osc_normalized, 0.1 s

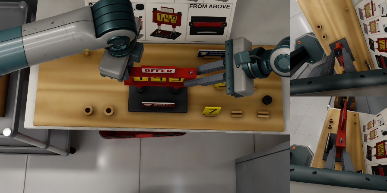R 587 -102 145, 0 74 -67, 100 0 0, 15. L 587 58 208, 0 0 -100, 96 -28 0, 23. Base. Camera 314 -18 1040, 24 3 -97, 3 -100 -3

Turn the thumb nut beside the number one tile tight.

[0.000, 0.000, 0.000, 0.000, 0.000, 0.000, 1.00, 0.000, 0.000, 0.000, 0.000, 0.000, 0.000, 1.00, 0.000, 0.000, 0.000]
